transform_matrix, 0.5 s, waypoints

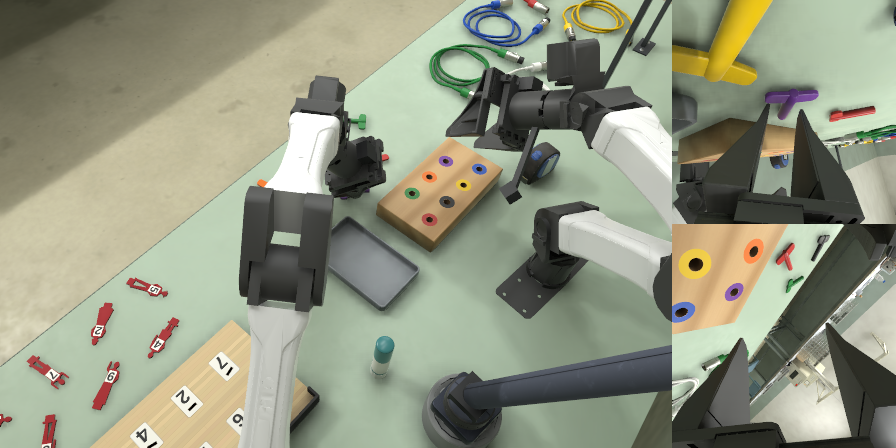R 284 -313 129, 82 9 -56, 32 75 58, 75. L 392 -167 17, -21 -58 -78, 75 -61 25, 27. Camera -42 302 777, 42 -41 -81, -67 -74 3
right matrix: -0.472 0.319 0.822 0.284 0.657 0.749 0.086 -0.313 -0.588 0.581 -0.563 0.129; gripper: 0.075
left matrix: 0.627 0.751 -0.208 0.392 0.537 -0.609 -0.584 -0.167 -0.565 0.255 -0.785 0.017; gripper: 0.027

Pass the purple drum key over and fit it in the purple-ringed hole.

left matrix: 0.629 0.751 -0.200 0.393 0.532 -0.604 -0.594 -0.170 -0.567 0.267 -0.779 0.015; gripper: 0.000
